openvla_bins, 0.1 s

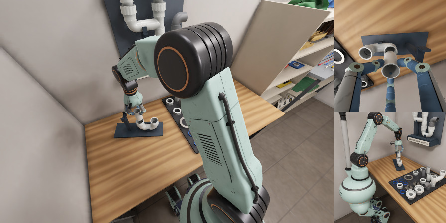R -169 1 664, 0 63 77, -86 -39 33, 32, tips 0 -23 145, 22 13 146, -20 13 145. Base. Camera 708, 0 -63 -78

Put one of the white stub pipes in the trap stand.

128 131 129 128 128 128 32 128 128 128 128 128 128 128 128 128 128 128 128
